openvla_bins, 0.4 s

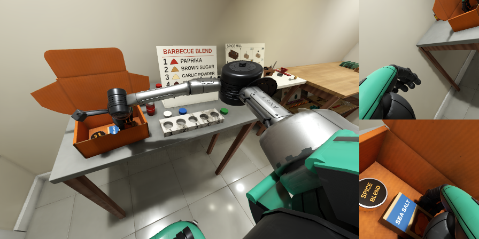R -245 38 521, -7 74 67, -48 -61 63, 53, tips 16 11 124, 21 80 125, 4 80 125, -12 79 122, -28 76 109. L -719 184 100, -2 54 84, -20 82 -54, 77, tips 15 -1 124, 21 -93 125, 4 -93 125, -12 -94 122, -28 -95 107. Base. Head -29 35. Camera 425, 7 -73 -68

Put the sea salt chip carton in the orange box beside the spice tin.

134 100 98 128 128 128 173 128 123 128 128 133 128 128 133 128 128 134 128 129 136 128 128 128 128 128 128 128 205 128 128 128 128 128 128 128 128 128 128 128 128 128 128 128 128 128 128 128 128
